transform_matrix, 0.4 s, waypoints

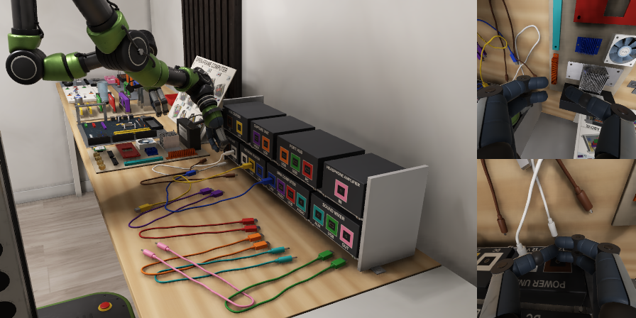R 559 7 828, 21 -10 -97, 2 99 -10, 0, tips 0 -6 128, 12 7 131, -12 6 131. L 409 161 924, 17 -25 -95, 5 97 -25, 23, tips 0 21 129, 12 -19 130, -12 -19 131. Base. Camera 51 -1211 1305, 39 85 -36, 91 -42 0
right matrix: -0.977 0.017 0.211 0.559 -0.004 0.995 -0.102 0.007 -0.212 -0.101 -0.972 0.828; gripper: 0.000; thumb: 0.000 -0.006 0.128; index: 0.012 0.007 0.131; middle: -0.012 0.006 0.131
left matrix: -0.984 0.048 0.174 0.409 0.003 0.968 -0.250 0.161 -0.180 -0.245 -0.953 0.924; gripper: 0.023; thumb: 0.000 0.021 0.129; index: 0.012 -0.019 0.130; middle: -0.012 -0.019 0.131
base: 0.000 0.000 0.000

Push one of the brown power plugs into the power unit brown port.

right matrix: -0.979 0.007 0.202 0.556 0.001 1.000 -0.030 -0.017 -0.202 -0.029 -0.979 0.854; gripper: 0.023; thumb: 0.000 -0.021 0.129; index: 0.012 0.020 0.131; middle: -0.012 0.019 0.131
left matrix: -0.984 0.048 0.173 0.408 0.003 0.968 -0.249 0.160 -0.179 -0.245 -0.953 0.924; index: 0.012 -0.020 0.130
